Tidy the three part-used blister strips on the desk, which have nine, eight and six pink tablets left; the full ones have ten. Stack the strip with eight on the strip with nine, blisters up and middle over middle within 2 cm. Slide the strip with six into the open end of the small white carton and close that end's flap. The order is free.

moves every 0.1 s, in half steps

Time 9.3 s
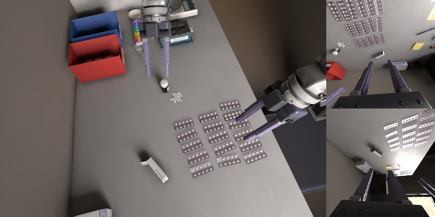C560 R483621344497575433599494489044e511574387 L537627302448585490520500402042e595574309

R467474460485470513500
R474478470489478511500
R485486483492486506500
R496492492
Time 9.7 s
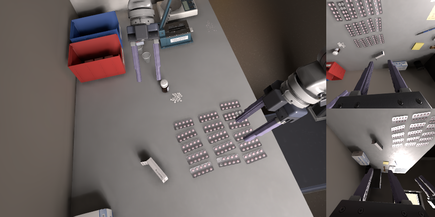C560 R478618338503570428600500504044e501574385 L537627302448585490520500402042e594574309

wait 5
L502498500
hold
hold
hold
R502500500 L502500500
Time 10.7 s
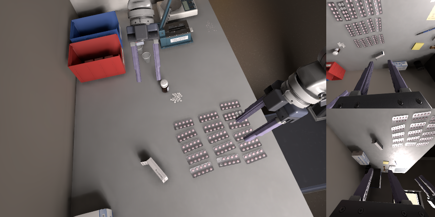C560 R478617338503570428600500504044e501574385 L537627302448585490520500402042e595574309

R502508500e500512502 L502508500e502512502
R502518500e498522502 L502518500e502522502
R500528500e498532502 L500528500e502532502
R500538500e498538500 L500538500e500538500
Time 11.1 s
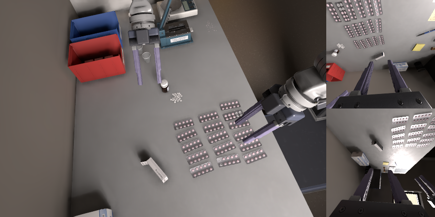C560 R478621338503570428600500504044e501577385 L537631302448585490520500402042e595577309

R500546500e498544498 L500546500e498544500
R502554500e500548496 L502556500e494548500
R502556500e500546494 L502556500e494546500
R502554500e500546496 L500554500e496546500
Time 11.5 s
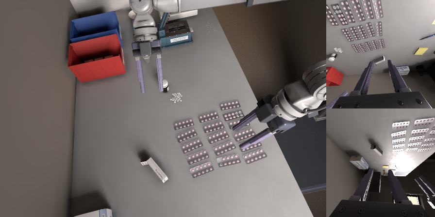C560 R478633338503571429600500504044e501587384 L537642302449586490520500402042e594587309

R500552500e498546498 L500554500e498546500
R500550500e498546498 L500552500e500546500
R500550500e498546500 L502550500e500546500
R502550500e500546500 L502550500e502546500
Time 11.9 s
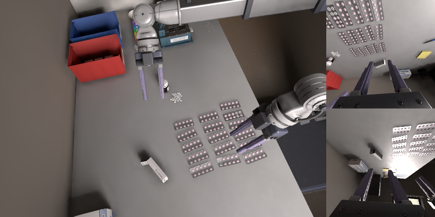C560 R478643338503571429600500504044e501597384 L537652302449586490520500402042e594597309

R502550500e500546500 L502552500e500546500
R502548500e500546500 L500552500e498546500
R500552500e498546498 L500554500e498546500
R500552500e498546498 L500554500e498546500
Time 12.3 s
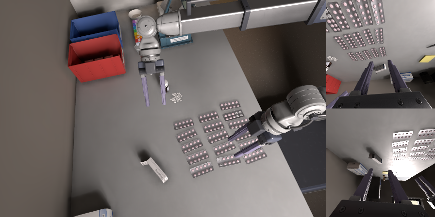C560 R478653338503571429600500504044e501607384 L537662302450586490520500402042e594607309

R500550498e498546498 L502552500e500546500
R502550500e500546498 L502552500e500546500
R502550500e500546500 L502550500e502546500
R502548500e500546500 L500550500e500546500
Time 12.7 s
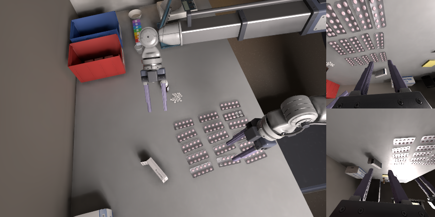C560 R478662338503571429600500504044e501617384 L537671302449586490520500402042e594617309

R500550500e498546500 L500552500e500546500
R500550500e498546500 L500552500e498546500
R500552500e498546498 L502552500e500546500
R502548500e500546500 L502550500e502546500
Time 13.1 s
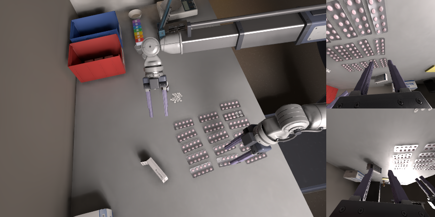C560 R478673338503571429600500504044e501627384 L537682302449586490520500402042e594627309

R502542500e500546504 L500544500e504546502
R500532500e498540506 L500534500e508540501
R500520500e498526504 L502520500e506526502
Re498510502 L502506500e504510502
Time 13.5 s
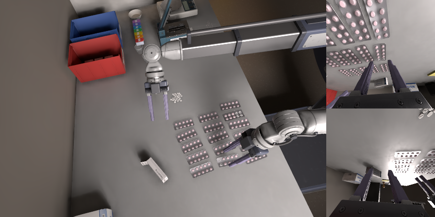C560 R478679338503569428600500504044e501635385 L537688302448585490520500402042e595635309

Le502502500
hold
hold
L500506498502500496500
L500512498501500490500
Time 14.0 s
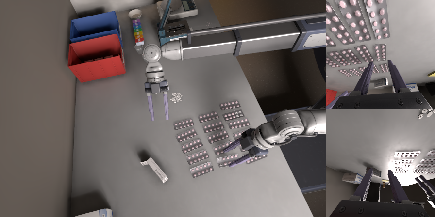C560 R478679338503569428600500504044e501635385 L537689302448585490520500402042e594635309

L500520498503500482500
L500524498504500476500
L500522498505500478500
L500516498505502482500
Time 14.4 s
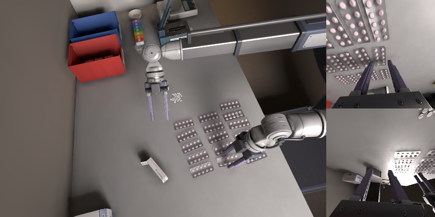C560 R478679338503570428600500504044e501635385 L537693301462592492520500402042e585635307

L502512500503502484500
L502510500503500486500
L502508500501500486500
L500508500501500488500
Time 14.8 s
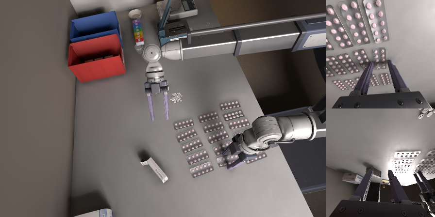C560 R478679338503570428600500504044e501635385 L537695301473596495519500402042e579635306

L500504500501500492500
L502502500502500496500
hold
hold
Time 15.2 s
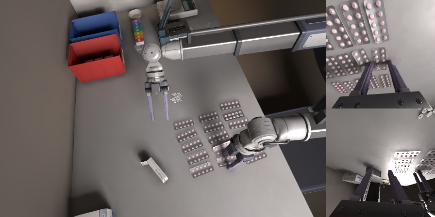C560 R478679338503570428600500504044e501635385 L537696301476597496519500402042e576635306

R500500500 L502502500500500500497
hold
L502502500500500500497
hold
L502502500500500498497
L500502500500500498497
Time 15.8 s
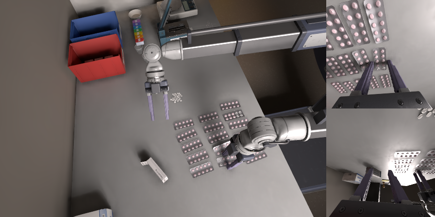C560 R478679338503570428600500504044e501635385 L537696301477597496519500402040e576635306

hold
L500502500500500500497
L500502500500500500497
L502502500500500500497
L502502500500500500497
L500502500500500500497
L500502500500500500497
L500502500500500500497
L500502500500500500497
L500502498500500500497
L500502498500500500497
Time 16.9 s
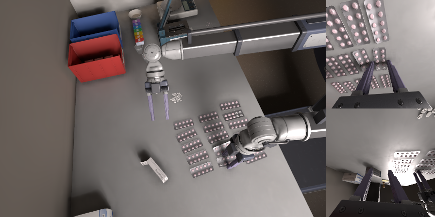C560 R478679338503570428600500504044e501635385 L537696301477597496519500402037e576635306

L500502498500500500497
L500502500500500500497
L500502500500500500497
L500502500500500500497
L500502500500500500497
L500502500500500500497
L500502498500500500497
L500500498500500500497
L500498498498500506497
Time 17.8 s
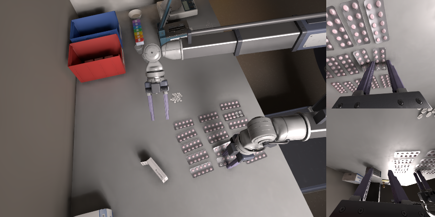C560 R478679338503570428600500504044e501635385 L537696301477597496519500402035e576635306

L500492498497500514497
L500482498496498526497
L498472504494498532497
L485472519494500530497
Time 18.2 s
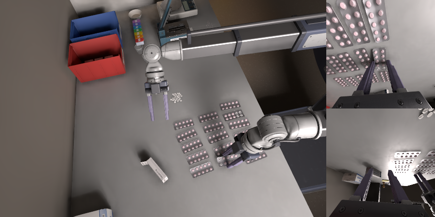C560 R478679338503570428600500504044e501635385 L537694301465593493520500402035e585635307

L466476536496500524497
L443482556497498516497
L430488571499498510497
L423492577498498506497
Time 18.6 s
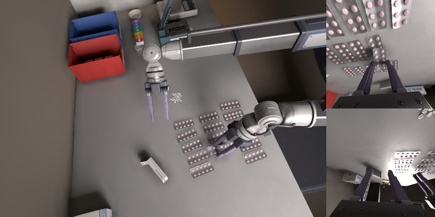C560 R478679338503570428600500504044e501635385 L526690312451587490520500402035e582635317

L423494579498498506497
L423494579498498506497
L423494579500498506497
L425494577500496506497
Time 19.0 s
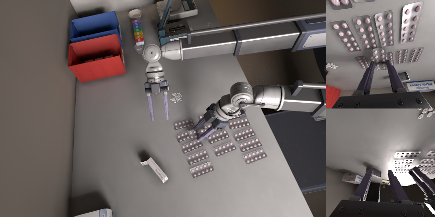C560 R478679338503570428600500504044e501635385 L510689328449585488522500402035e567635331

L430494573500498506497
L447494553498498504497
L468496532498500504497
L487496515500500502497
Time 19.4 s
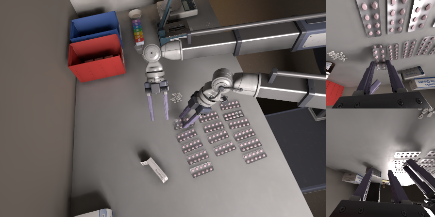C560 R478679338503570428600500504044e501635385 L499688339447584487524499403035e556635342

L498498504502500502497
L502498500500500502497
L502498498500500502497
hold
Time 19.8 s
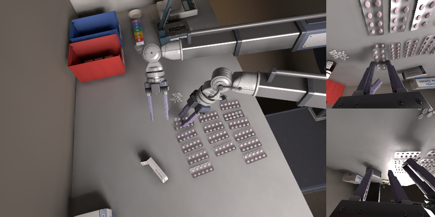C560 R478679338503570428600500504044e501635385 L498688340446583487524500403035e556635342

L500504498502500496497
L502512500501500490497
L500518500503500484500
L502524500506500476500
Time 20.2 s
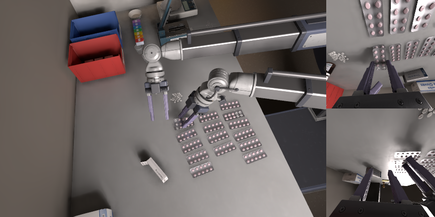C560 R478679338503570428600500504044e501635385 L498690340452587488524500403035e553635342

L502524500506500476497
L502518500505502480497
L502510500503500488497
L502504500502500494500
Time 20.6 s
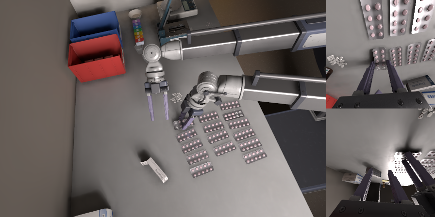C560 R478679338503570428600500504044e501635385 L498694340465593492523500403035e545635340

L502500500500500498511
hold
hold
L500498500
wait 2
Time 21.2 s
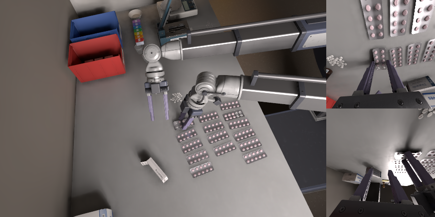C560 R478679338503570428600500504044e501635385 L498694340466594492523500403035e544635340

hold
hold
hold
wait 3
L502494500499500508500
